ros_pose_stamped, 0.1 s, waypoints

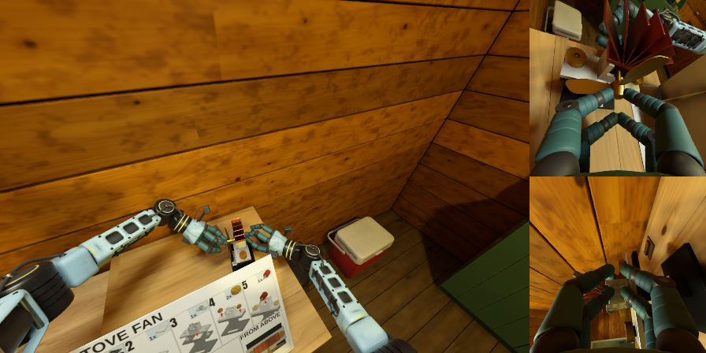R 542 84 122, 39 92 -6, -8 -3 -100, 6, tips 19 -11 131, 19 11 131, -19 12 133, -19 -12 133. L 490 181 121, -10 -80 -59, -79 -29 53, 9, tips 18 13 129, 19 -12 128, -19 -5 126, -19 5 126. Base. Camera 140 8 713, 78 5 -62, 7 -100 0
right_pose: {position: {x: 0.5419, y: 0.0838, z: 0.1225}, orientation: {x: -0.708, y: 0.168, z: -0.114, w: 0.676}}
right_gripper: {position: 0.0064}
right_thumb: {thumb_x: 0.0186, thumb_y: -0.0115, thumb_z: 0.1313}
right_index: {index_x: 0.0186, index_y: 0.0111, index_z: 0.1310}
right_middle: {middle_x: -0.0186, middle_y: 0.0117, middle_z: 0.1328}
right_ring: {ring_x: -0.0186, ring_y: -0.0124, ring_z: 0.1325}
left_pose: {position: {x: 0.4901, y: 0.1812, z: 0.1209}, orientation: {x: 0.787, y: -0.418, z: 0.160, w: 0.424}}
left_gripper: {position: 0.0091}
left_thumb: {thumb_x: 0.0185, thumb_y: 0.0133, thumb_z: 0.1290}
left_index: {index_x: 0.0186, index_y: -0.0120, index_z: 0.1285}
left_middle: {middle_x: -0.0186, middle_y: -0.0046, middle_z: 0.1264}
left_ring: {ring_x: -0.0186, ring_y: 0.0046, ring_z: 0.1263}
base: {forward: 0.0000, left: 0.0000, turn_left: 0.000}

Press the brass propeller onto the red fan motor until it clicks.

right_pose: {position: {x: 0.5439, y: 0.0788, z: 0.1223}, orientation: {x: -0.709, y: 0.169, z: -0.121, w: 0.674}}
right_gripper: {position: 0.0070}
right_thumb: {thumb_x: 0.0186, thumb_y: -0.0119, thumb_z: 0.1310}
right_index: {index_x: 0.0186, index_y: 0.0115, index_z: 0.1311}
right_middle: {middle_x: -0.0186, middle_y: 0.0136, middle_z: 0.1336}
right_ring: {ring_x: -0.0186, ring_y: -0.0126, ring_z: 0.1324}
left_pose: {position: {x: 0.4895, y: 0.1801, z: 0.1200}, orientation: {x: 0.787, y: -0.419, z: 0.158, w: 0.424}}
left_gripper: {position: 0.0000}
left_thumb: {thumb_x: 0.0187, thumb_y: -0.0162, thumb_z: 0.1112}
left_index: {index_x: 0.0186, index_y: 0.0292, index_z: 0.0958}
left_middle: {middle_x: -0.0186, middle_y: 0.0289, middle_z: 0.0983}
left_ring: {ring_x: -0.0186, ring_y: -0.0289, ring_z: 0.0983}
base: {forward: 0.0001, left: 0.0000, turn_left: 0.000}
